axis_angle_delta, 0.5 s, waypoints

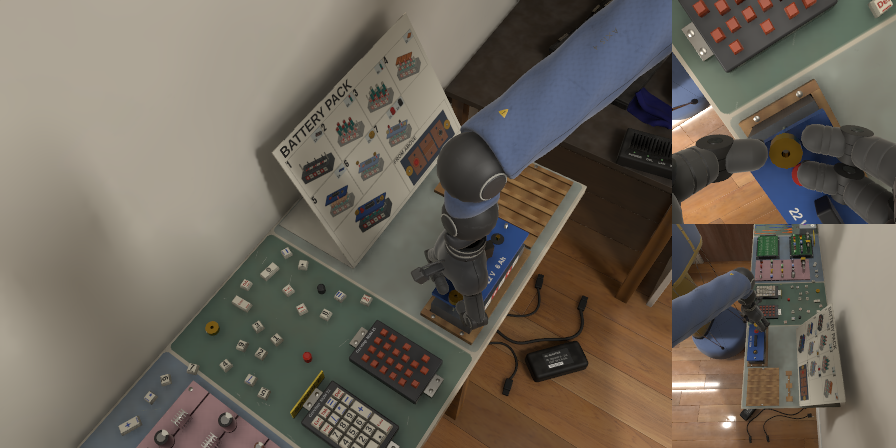R 571 -213 94, 0 0 -100, 94 -33 0, 23, tips 0 -24 159, 15 22 160, -15 22 160. Base. Camera 263 183 1092, 47 -28 -83, -62 -78 -9

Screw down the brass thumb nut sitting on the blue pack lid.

position: 0.0 0.0 0.0; rotation: 0.05 0.05 1.00 0.5; gripper: 1.3; thumb: 0.0 0.5 0.0; index: 0.0 -0.5 0.0; middle: 0.0 -0.4 0.0
base: 0.0 0.0 0.0
